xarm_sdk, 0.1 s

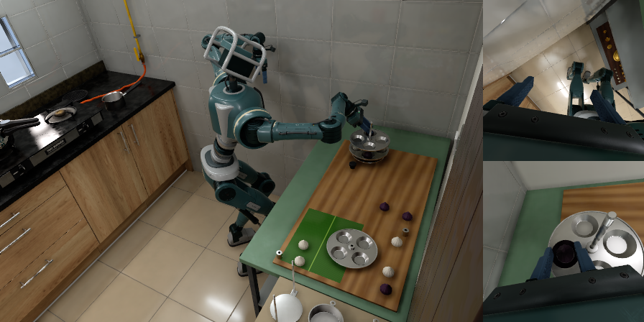R 608 -226 129, 59 -38 -71, -54 -84 0, 41. L 251 299 267, 0 0 -100, 0 -100 0, 110. Base. Camera -265 -1489 1143, 15 78 -61, 95 -27 -12
right.set_servo_cartesian([607.9, -225.9, 129.4, 179.8, -44.8, -32.6])
right.set_gripper_position(319)
left.set_servo_cartesian([251.1, 298.8, 266.6, 180.0, 0.0, 0.0])
left.set_gripper_position(850)
base.move(0.0, 0.0, 0.0)

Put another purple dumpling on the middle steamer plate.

right.set_servo_cartesian([597.8, -217.2, 146.4, 179.8, -44.8, -32.1])
left.set_servo_cartesian([250.8, 298.9, 266.5, 180.0, 0.0, 0.0])
base.move(-0.2, -0.1, 0.0)
